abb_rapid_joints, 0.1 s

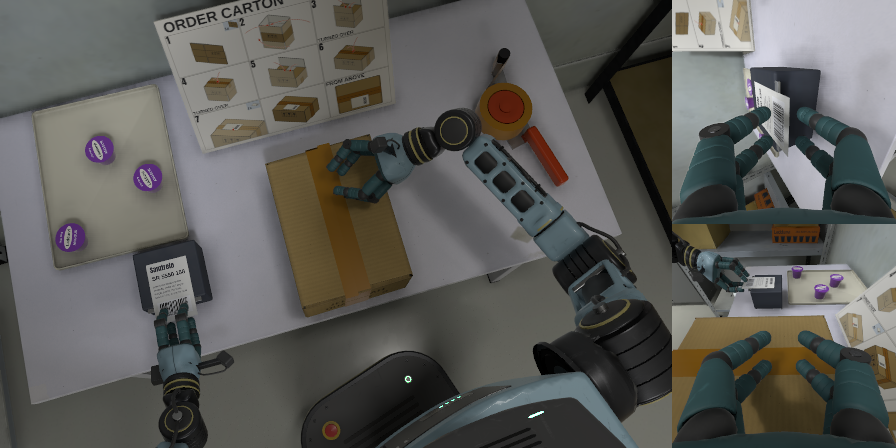R joints 11 29 -11 89 85 -69 19, 508 -143 188, 27 82 -50, 95 -31 0, 27, tips 18 -21 131, 19 22 131, -19 21 131, -19 -22 131. L joints 0 56 -49 102 -43 -21 94, 474 235 81, 82 -27 -50, -47 15 -87, 26, tips 18 21 131, 19 -21 131, -19 -20 131, -19 21 131. Torso joints 792. Base. Camera 207 61 1250, 22 -14 -97, -54 -84 0
T_ROB_R: MoveAbsJ [11.3,28.5,-11.3,89.4,85.1,-69.2,19.3], vmax, fine, tool0;
T_ROB_R: g_MoveTo 27.1;
T_ROB_R: Set_thumb [18.5,-20.9,131.1];
T_ROB_R: Set_index [18.6,22.4,130.6];
T_ROB_R: Set_middle [-18.6,21.5,130.9];
T_ROB_R: Set_ring [-18.6,-22.3,130.6];
T_ROB_L: MoveAbsJ [0.1,55.9,-48.5,102.2,-43.2,-21.0,94.1], vmax, fine, tool0;
T_ROB_L: g_MoveTo 26.3;
T_ROB_L: Set_thumb [18.5,21.1,130.8];
T_ROB_L: Set_index [18.6,-21.5,131.2];
T_ROB_L: Set_middle [-18.6,-20.3,131.3];
T_ROB_L: Set_ring [-18.6,21.3,131.0];
Set_torso [791.6];
Set_base [0.0,0.0,0.0];

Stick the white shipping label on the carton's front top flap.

T_ROB_R: MoveAbsJ [11.2,28.6,-11.3,89.5,85.1,-69.3,19.4], vmax, fine, tool0;
T_ROB_R: g_MoveTo 21.7;
T_ROB_R: Set_thumb [18.5,-18.2,131.1];
T_ROB_R: Set_index [18.6,19.1,130.6];
T_ROB_R: Set_middle [-18.6,18.6,130.9];
T_ROB_R: Set_ring [-18.6,-19.0,130.6];
T_ROB_L: MoveAbsJ [1.9,54.7,-49.5,101.0,-41.5,-21.4,92.7], vmax, fine, tool0;
T_ROB_L: g_MoveTo 18.2;
T_ROB_L: Set_thumb [18.5,17.8,130.9];
T_ROB_L: Set_index [18.6,-16.5,131.2];
T_ROB_L: Set_middle [-18.6,-15.3,131.3];
T_ROB_L: Set_ring [-18.6,16.3,131.0];
Set_base [-0.2,0.1,0.0];
